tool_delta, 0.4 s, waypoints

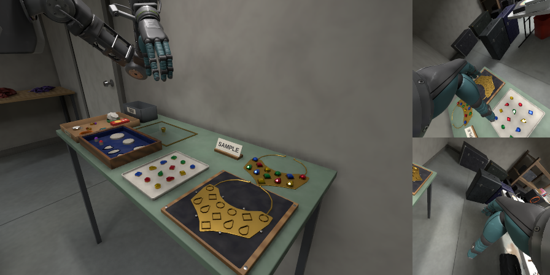R -478 111 394, 0 100 0, 44 0 -90, 96, tips 15 -12 123, 21 106 124, 4 106 125, -13 107 122. L -144 58 589, 0 100 0, -44 0 90, 96, tips 15 12 123, 21 -106 124, 4 -106 125, -13 -107 122. Base. Camera 394, -1 39 92, 100 2 0

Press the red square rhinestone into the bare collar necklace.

R499501504500500500500 L501499504500500500500
